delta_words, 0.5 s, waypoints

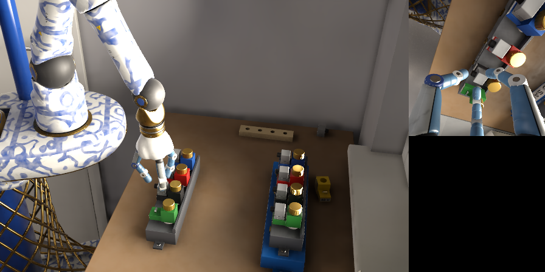R -118 832 987, 4 100 1, 98 -3 -20, 38, tips 0 -27 146, 24 14 147, -24 13 147. Base. Camera 1758, 0 58 82, 100 0 0

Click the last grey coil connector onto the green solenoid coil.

R right 125 up 16 away 133 tipaway 1 ccw 22 tipright 5 close 1t500499500i500500500m500500500 B500500500
